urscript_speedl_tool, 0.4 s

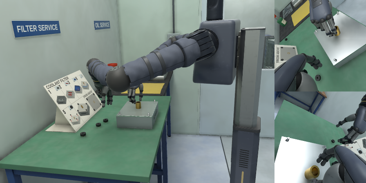R -27 421 1256, -1 100 -2, -68 -2 -73, 40, tips 15 19 125, 24 74 125, 7 74 126, -10 40 66, -21 40 59. L -185 388 1131, -3 98 -20, -21 -21 -96, 73, tips 15 -3 125, 23 -90 126, 7 -92 126, -10 -40 66, -22 -39 60. Base. Camera 1396, -2 28 96, 100 6 0

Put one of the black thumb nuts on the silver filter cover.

speedl(in_tool([-0.109, 0.095, -0.039, 0.01, -0.02, 0.50]), a=5) # right
rq_move(148) # right
set_thumb([0.000, 0.000, 0.000]) # right
set_index([0.000, 0.000, 0.000]) # right
set_middle([0.000, 0.000, 0.000]) # right
set_ring([0.000, 0.000, 0.000]) # right
set_little([0.000, 0.000, 0.000]) # right
speedl(in_tool([-0.109, 0.038, 0.070, 0.15, 0.05, -0.37]), a=5) # left
rq_move(134) # left
set_thumb([0.000, -0.026, 0.001]) # left
set_index([0.000, 0.020, -0.001]) # left
set_middle([0.000, 0.022, 0.000]) # left
set_ring([0.000, 0.000, 0.000]) # left
set_little([0.000, 0.000, 0.000]) # left
set_base([0.000, 0.000, 0.000])
